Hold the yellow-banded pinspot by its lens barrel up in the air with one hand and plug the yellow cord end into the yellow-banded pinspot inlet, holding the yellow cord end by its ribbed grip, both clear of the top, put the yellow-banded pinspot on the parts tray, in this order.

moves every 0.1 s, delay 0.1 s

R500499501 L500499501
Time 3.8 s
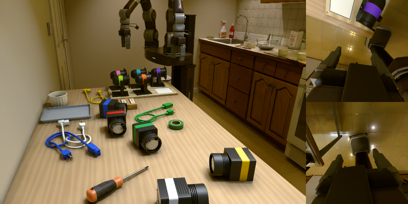C521 R452563697500600501459499591094e483472749 L539569621500600500459500591094e537467674

R500498501 L500497501
R500493501e500494500 L500493501e500494500
R500487501e500486500 L500487501e500486499
R500481502e500481500 L500481501e500481499
R500477502e501479501 L500476502e500479502
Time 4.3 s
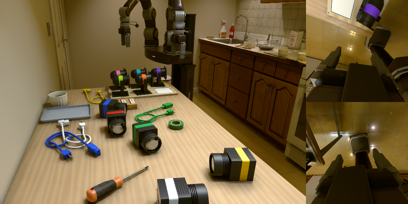C521 R451559697500600501459499591094e483469749 L539565621500600500459500591094e537464674

R500474501e501478502 L500473502e500479504
R500476501e501479501 L500476501e500480502
R500479501e500480500 L500479501e500480500
R500481501e500481500 L500480501e500480500
R500480501e500480500 L500479501e500480500
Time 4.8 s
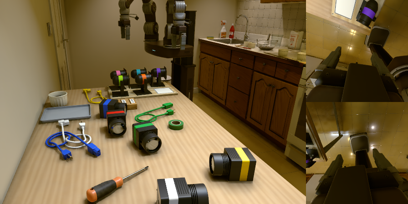C521 R452545697500600501459499591094e484455749 L539551621500600500459500591094e537451675

R500479501e500480500 L500479501e500480500
R500479501e500480500 L500479501e500480500
R500480502e500480500 L500480501e500480500
R500481501e500481500 L500480501e500480499
R500480501e500481500 L500480501e500480499
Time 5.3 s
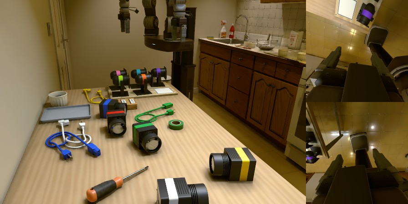C521 R452534697500600501459499591094e484444749 L539540621500600500459500591094e537440675

R500479501e500480500 L500479501e500480500
R500480501e500480500 L500479501e500480500
R500482502e500481500 L500481502e500480499
R500486502e499482498 L499486502e500481496
R500491501e499487498 L500491501e500487496
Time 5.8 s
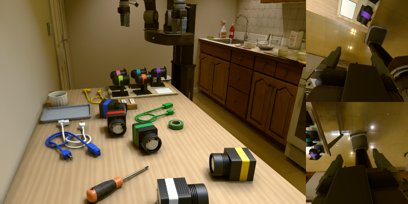C521 R452525697500600501459499591094e484435749 L539530621500600500459500591094e537431675

hold
L500499501
hold
hold
hold
B499502500
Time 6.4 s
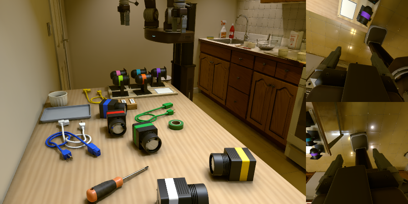C521 R452523697500600501459499591094e483432749 L539529621500600500459500591094e537427673

B493508500
B485516500
B478525500
B472533500
B466539500
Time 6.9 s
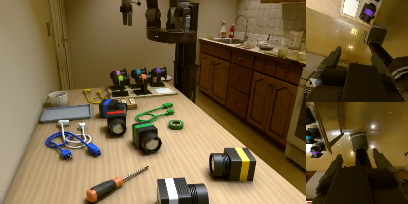C521 R458524694501600501459500591094e492432745 L546529618501600499459501591094e545427670

B462543500
B459546500
B459548500
B459547500
B461544500
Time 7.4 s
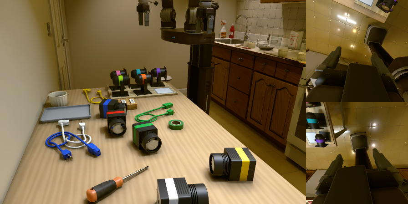C521 R489523680500600501459499591094e520432731 L576529604500600500459500591094e574427656

B465540500
B471534500
B477526500
B484518500
B492509500
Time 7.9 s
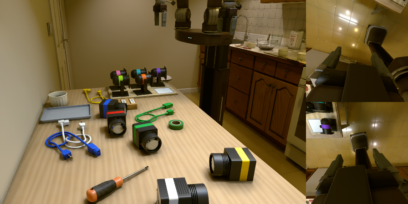C521 R516523668500600501459499591094e547432720 L603529592500600500459500591094e601427645

B498505500
B502508500
B504515500
B504523500
B505531500
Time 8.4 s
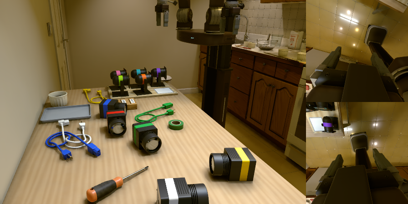C521 R516523665500600500459500591094e549432715 L604529589500600499459501591094e602427640

B507537500
B508543500
B509549500
B509554500
B510558500
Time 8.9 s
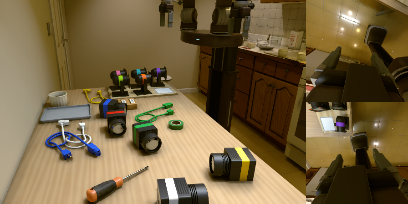C521 R522523643500600501459499591094e554432694 L610529566500600500459500591094e608427619

B511561500
B511563500
B511564500
B512564499
B512564499
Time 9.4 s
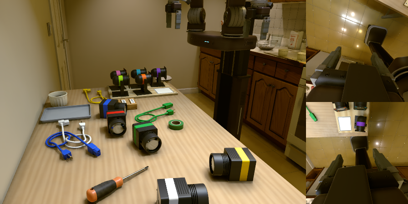C521 R531523609500600501459499591094e563432660 L619529532500600500459500591094e616427585

B511562500
B510559500
B510555500
B509551500
B508545500
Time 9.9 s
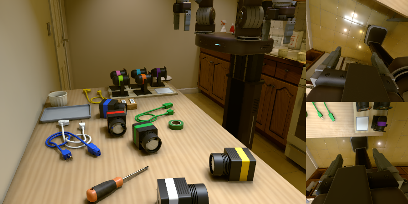C521 R539523575500600501459499591094e571432627 L627529499500600500459500591094e624427552

B507540500
B506533500
B505527500
B503519500
B502511500
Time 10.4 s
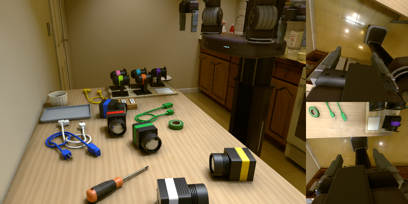C521 R544523555500600501459499591094e576432607 L632529478500600500459500591094e629427532

B502504501
B508501504
B518502510
B529505518
B540507524
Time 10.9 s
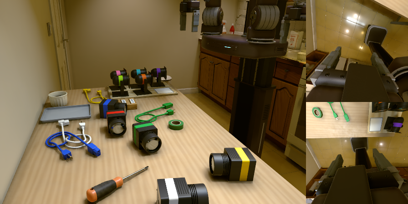C521 R543523551500600500458500591094e573432601 L632529476500600499458501591094e628427527

B549509529
B554510532
B559511535
B561512537
B561512537
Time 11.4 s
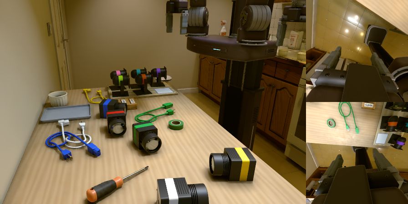C521 R523523521500600501446499584094e545432573 L620529457500600500447500585094e609427507

B559511535
B556510533
B549509529
B541508524
B531506519
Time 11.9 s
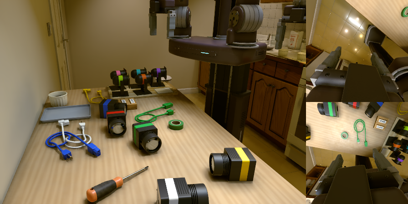C521 R507524489500600501436499577094e524432546 L612529439500600500436500577094e596427488

R502498504 B519503512
B508501505
hold
hold
hold
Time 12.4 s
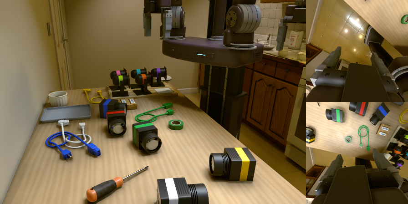C521 R505523483500600501434499575094e520432541 L611529435500600500434500575094e593427485

hold
R494502504500504500460 L494502497500496500500
R489503511500509500460 L489503495500491499500
R484504517500513500460 L484505494500487499500
R481505521500516500489 L480507492499483499500
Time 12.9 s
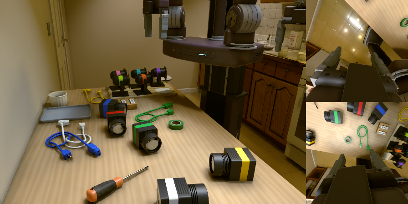C521 R503524484500600501439499579061e520432542 L609530434501600500429501571094e593428484

R479506522500518500500 L479508490499482499500
R478506522500519500500 L478509488499481499500
R479506521500519501500 L478509488499481499500
R479506521500518501500 L479508489499482499500
R479507523501518500500 L478508489499482499500
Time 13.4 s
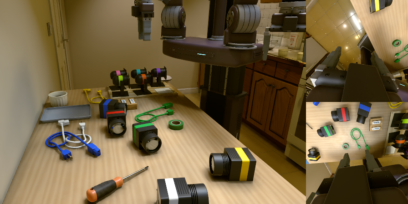C521 R492528496500600500469500595050e517431547 L598535428504600500409504542094e591429477

R479506523501519500500 L478508489499481499500
R478506522500519501500 L479509490499481499500
R478506522500518501500 L479509489498482500500
R479507522501518501500 L478508489498482500500
R479507522501518501500 L478508489498481499500
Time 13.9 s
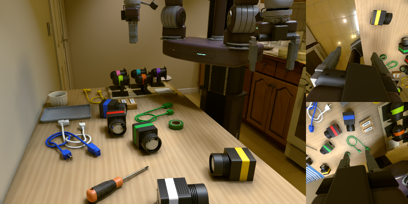C521 R479532509501600500508500600050e513431551 L584541421506600500400506504094e586433466

R479506522500518501500 L479509489498481499500
R479506522500519501500 L479509489498482499500
R479506522501519500500 L479508489498482499500
R479506522501518500500 L479508490498481499500
R478506522500518501500 L479509490498481500500
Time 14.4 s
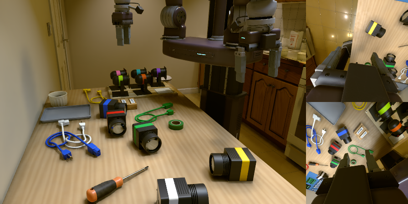C521 R467536521501600500543499590050e507432553 L572546414510600500406509468094e579438458

R478506522500519501500 L479509489498482500500
R479506522501519501500 L480508489498482499500
R480507522501518501500 L480509490497482499500
R479507522500518501500 L482513491497482499500
R479506522500518501500 L485516492497482499500
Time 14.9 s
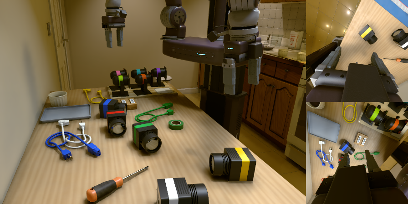C521 R456540533501600500572500569050e500434555 L561551408512599500423509437094e571445450

R480506522501518501500 L487518493497482499500
R479506522501518500500 L489520494497482499500
R479506522500519500500 L490522495497482499500
R479506522500519501500 L490522495497482499500
R479506522501518501500 L489522495497482500500
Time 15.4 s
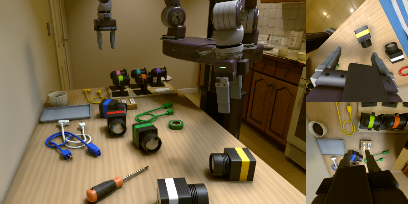C521 R445543543501600500590499543050e493437557 L554562405514599500447508415094e565452444

R479506522501518501500 L489521494497482500500
R479506522501518501500 L490521494496482499500
R480506521500518501500 L490522495496482499500
R479506521500519501500 L488524495497483499500
R479507522501519500500 L488525494497486499500
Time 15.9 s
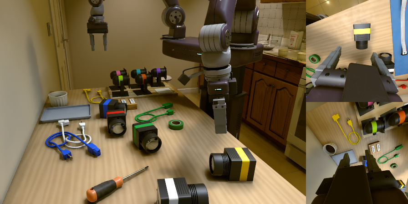C521 R434547555500600500600500508050e484441562 L548574401516599500481503402094e559463438

R480509521501518500500 L490522494498490499500
R481511519500518501500 L492516496498494500500
R483515517500518501500 L496508498
R485518517500518501500
R486520516500519501500 L501499501500500500500
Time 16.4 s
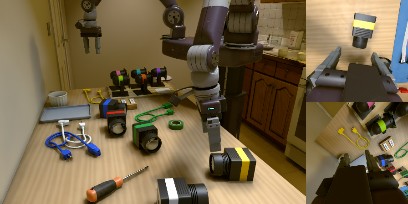C521 R422554567501600500595499469050e472450568 L542585398518598500498500400094e554474434

R486521515500519501500
R485521515501518501500
R485521515501518501500
R485521514500518501500
R485521515500518501500
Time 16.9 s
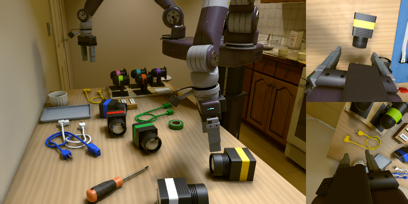C521 R415565575500600500580500440050e465459571 L542585398518598500498500400094e554474434

R486521515500519501500
R486521515500519501500
R486521514500518500500
R485522515500518500500
R484523516501517501500
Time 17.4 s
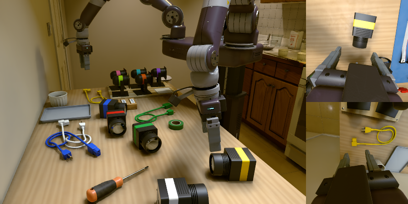C521 R406578583501600500554499416050e457472576 L542584398518598500498500400094e554474434

R484523516501515501500
R487520514500510501500
R491515510500506501500
R495507505
R499501501501501501500
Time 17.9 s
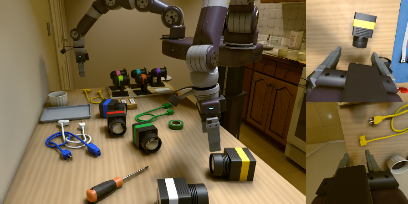C521 R399589591501600500533499405050e452488581 L542584398518598500498500400094e554474434

hold
R501498499500500501500
R501499500
hold
hold
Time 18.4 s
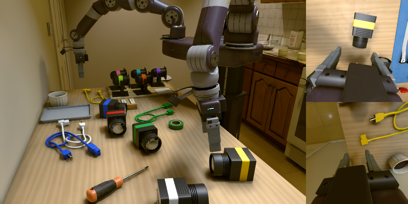C521 R398590591500600500532500405050e451488581 L542585398518598500498500400094e554474434

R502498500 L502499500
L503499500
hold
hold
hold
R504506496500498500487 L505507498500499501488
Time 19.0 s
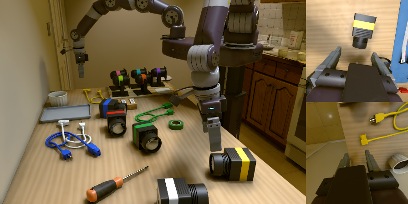C521 R398590591500600500532500405050e452488581 L542584398518598500498500400094e554473434

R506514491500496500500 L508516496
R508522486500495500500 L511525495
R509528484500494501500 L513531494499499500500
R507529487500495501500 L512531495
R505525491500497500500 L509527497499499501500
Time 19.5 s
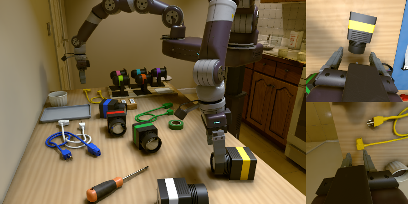C521 R401600586500600500539500408037e450493578 L546595396517598500500500400082e555482430

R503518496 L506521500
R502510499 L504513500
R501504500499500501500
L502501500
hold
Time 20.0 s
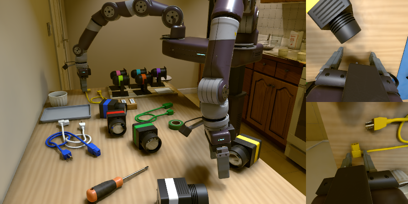C521 R402609583500600500541500409037e449500577 L549604395516599500500500400082e556489428

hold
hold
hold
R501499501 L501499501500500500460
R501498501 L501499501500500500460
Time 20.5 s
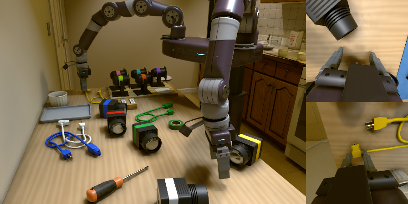C521 R402609583500600499541500409037e449500577 L549605395516599500500500400082e556489428

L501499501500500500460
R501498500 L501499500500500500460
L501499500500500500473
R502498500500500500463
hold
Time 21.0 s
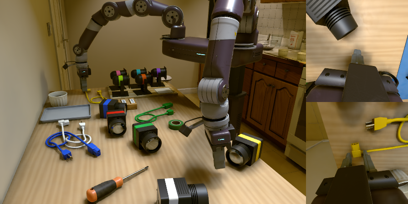C521 R402608583500600500541500409037e450500577 L549604395517599500500500400000e556489428

hold
hold
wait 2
L501496501500496500540
L502491501500492501540
L503485501500488501540
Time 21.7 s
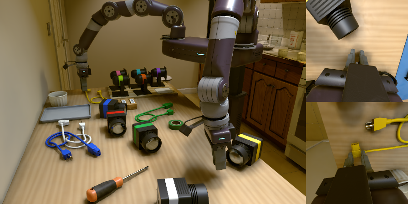C521 R402608583500600500541500409026e450499577 L549603395516599501506500400040e557488428

L503481501500484501540
L503481502500482501538
L503481502500482500500
L503481502501482500500
L504481502501482500500
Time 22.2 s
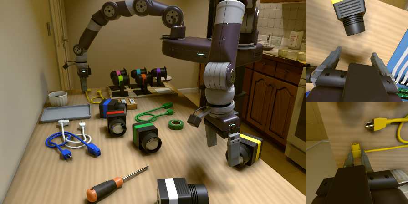C521 R402608583500600500541500409026e450499577 L550593396515599505536500407094e559481429

L505483503501482500500
L508486504501483500500
L514491506501484499500
L519495508501486499500
L520497508500490499500
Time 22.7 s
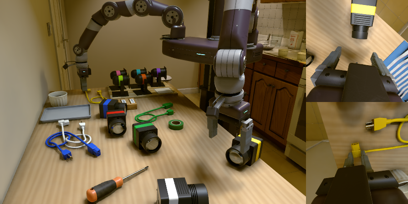C521 R402608583500600499541500409026e450499577 L555586398512599511564500423094e563475430

L517498506500494500500
L510500504
hold
L501500501500500499500
hold
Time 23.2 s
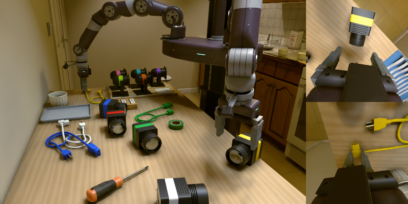C521 R402608583500600500541500409026e450499577 L560586401512599512570500429094e567472430

hold
L505506504500500500488
L508514508
L511522511500501501500
L512529512500502501500
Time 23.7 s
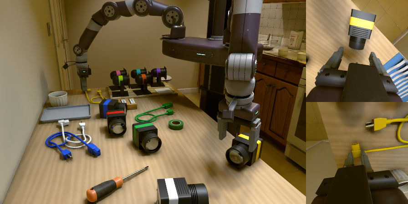C521 R402608583500600499541500409026e450499577 L562590403512599512570500429082e567474429

L510529510500502500500
L507525507
L505518505
L503511503
L502504501
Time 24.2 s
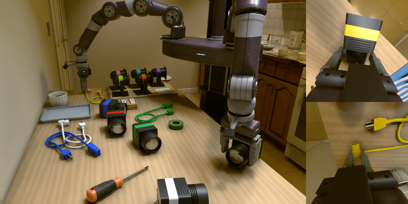C521 R402608583500600500541500409026e450499577 L566604407512598512569500427082e568484426

hold
hold
L501500500500500500460
L501500500500500500460
L501499500500500500460
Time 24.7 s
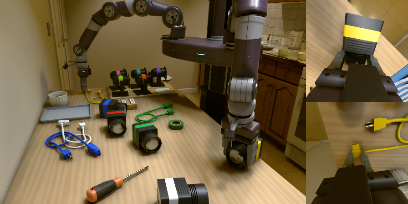C521 R402608583500600500541500409026e450499577 L567605407512599512569500427061e568485426

L501499500500500500490
L501499500500500500490
L501499500500500500490
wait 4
R501497500 L501498501
R501492500e499493499 L501492501e498492497
R501485501e499486499 L501484501e498484497
R500479501e499480500 L501478500e499479499
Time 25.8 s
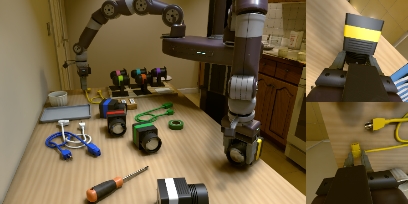C521 R402606583500600500541500409026e449498577 L567602407512599512569500427061e568483425

R501474501e500476499 L501473500e499475501
R501469501e501472499 L501468500e499471502
R501472500e500474499 L501471501e499473501
R501477500e499478499 L501476501e499478500
R501478500e500480499 L501478501e499479500
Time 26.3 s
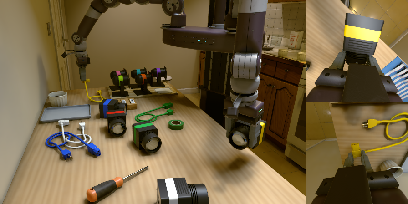C521 R402592583500600500541500409026e449484577 L567588407512599512569500427061e568469425

R501479501e500481499 L501478500e499480500
R501479501e500481499 L501479500e499480500
R501479501e500481499 L501479501e499480500
R501482500e500484499 L501482501e499483500
R502489500e499490499 L501488500e499489499
